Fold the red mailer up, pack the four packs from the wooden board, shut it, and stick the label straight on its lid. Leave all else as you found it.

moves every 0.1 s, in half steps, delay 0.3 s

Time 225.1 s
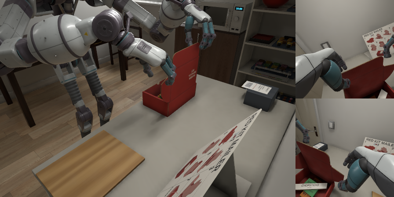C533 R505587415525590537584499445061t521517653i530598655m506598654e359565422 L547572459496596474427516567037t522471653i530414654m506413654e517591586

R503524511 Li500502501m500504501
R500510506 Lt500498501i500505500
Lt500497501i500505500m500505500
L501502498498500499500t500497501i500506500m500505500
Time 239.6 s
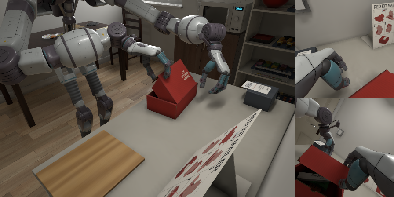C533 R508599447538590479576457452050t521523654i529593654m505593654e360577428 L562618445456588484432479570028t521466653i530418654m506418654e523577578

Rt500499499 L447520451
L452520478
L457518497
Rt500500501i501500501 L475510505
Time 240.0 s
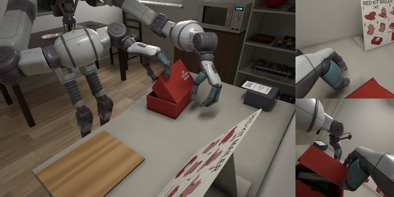C533 R508599447538590479576457452050t521523653i529593654m505593654e360577427 L549623429456589484432479570028t521466653i530418654m506418654e518577565

hold
Rt501504500i500498500m500499500
Rt501508499i500495499m500498500
Rt501506499i499496499
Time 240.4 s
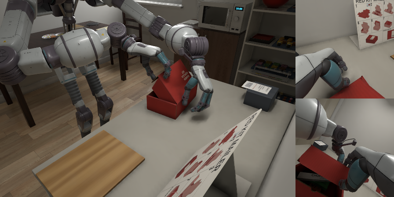C533 R508599447538590479576457452051t521522653i530594654m505593654e360577427 L540626426457589484432479570027t521466653i530418654m506418654e515581564

Rt501504500i500497500 Lt500500501
Rt500502500i500499500 L500498500
Rt500501500 L498498499
hold
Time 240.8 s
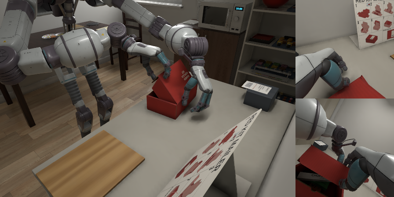C533 R508599447538590479576457452048t521524653i530592655m505592654e360577427 L540626426457589484432479570027t521466653i530418654m506418654e515581564

Rt501500500 L500500500
hold
hold
R497510497494498494500i500500499
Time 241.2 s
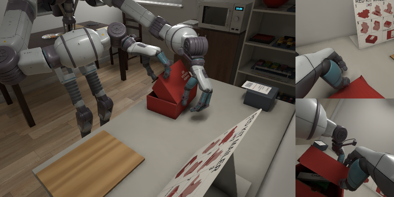C533 R508599447538590479576457452048t521524653i530592655m505592654e360577427 L540626426457589484432479570027t521465654i530418654m506418654e515581565

R493520496489496490500
R492536498483498486500
R494544500481502481500t499500500
R494548504480502479500i500500501e472552529 Lt500501499
R494542504483502480500m500501500e470546526
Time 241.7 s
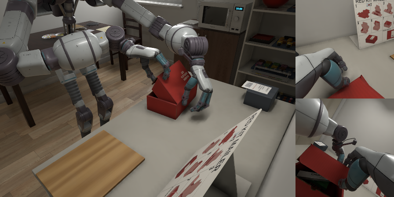C533 R507601447542587475575451456048t523523653i530592654m505592654e358579428 L540626426457589484432479570026t521465654i530418654m506418654e515581565

R496526501490500486500 Lt500502499
Lt500503500
hold
R503502499 Lt500503501
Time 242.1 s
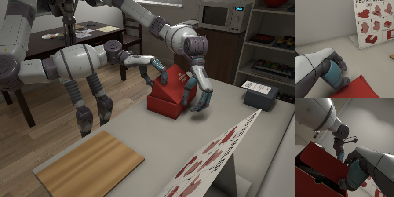C533 R506609447552578465568437461048t522524653i530593655m505592654e352588433 L540626426457589484432479570025t521464653i530418654m506418654e515581564

R503504499 Lt500504501
R499510496501498503500
R499516491504496506500 Lt500504501
R501516492510500514500
R504514495516504522500
